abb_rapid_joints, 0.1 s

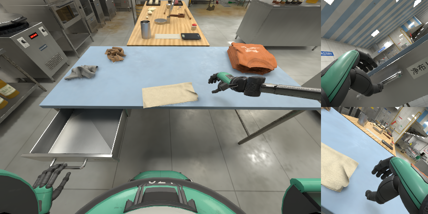R joints 107 69 -130 104 16 -19 88, 576 -296 904, 33 13 -94, 93 13 35, 45, tips 15 17 124, 21 77 125, 4 77 126, -13 77 122, -28 79 109. L joints -52 16 22 84 5 69 25, 175 431 762, 89 0 -46, -46 0 -89, 44, tips 15 -18 125, 21 -76 125, 4 -76 125, -12 -77 121, -27 -79 109. Torso joints 277. Base. Head 0 48. Camera 117 0 1323, 60 0 -80, 0 -100 0
T_ROB_R: MoveAbsJ [107.4,69.3,-129.5,104.1,15.9,-18.9,87.8], vmax, fine, tool0;
T_ROB_R: g_MoveTo 45.3;
T_ROB_R: Set_thumb [15.2,16.8,124.3];
T_ROB_R: Set_index [21.2,77.0,125.2];
T_ROB_R: Set_middle [3.7,77.2,125.6];
T_ROB_R: Set_ring [-12.8,76.9,121.5];
T_ROB_R: Set_little [-27.8,79.2,109.2];
T_ROB_L: MoveAbsJ [-52.4,15.6,22.3,84.3,5.1,69.0,24.5], vmax, fine, tool0;
T_ROB_L: g_MoveTo 43.6;
T_ROB_L: Set_thumb [14.9,-17.7,124.7];
T_ROB_L: Set_index [21.3,-76.0,125.4];
T_ROB_L: Set_middle [3.8,-76.5,125.4];
T_ROB_L: Set_ring [-12.2,-76.6,121.3];
T_ROB_L: Set_little [-27.3,-78.9,109.2];
Set_torso [277.4];
Set_base [0.0,0.0,0.0];
Set_head [0.0,48.0];

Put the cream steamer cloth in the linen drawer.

T_ROB_R: g_MoveTo 45.7;
T_ROB_R: Set_thumb [15.5,17.0,124.3];
T_ROB_R: Set_index [21.2,76.5,125.2];
T_ROB_R: Set_middle [3.7,76.6,125.5];
T_ROB_R: Set_ring [-12.7,76.4,121.5];
T_ROB_R: Set_little [-27.4,78.8,109.2];
T_ROB_L: MoveAbsJ [-57.2,15.0,24.4,94.2,6.1,61.9,24.8], vmax, fine, tool0;
T_ROB_L: g_MoveTo 47.0;
T_ROB_L: Set_thumb [15.0,-16.5,124.7];
T_ROB_L: Set_index [21.3,-77.3,125.4];
T_ROB_L: Set_middle [3.8,-77.6,125.4];
T_ROB_L: Set_ring [-12.2,-77.9,121.3];
T_ROB_L: Set_little [-27.4,-80.0,109.2];
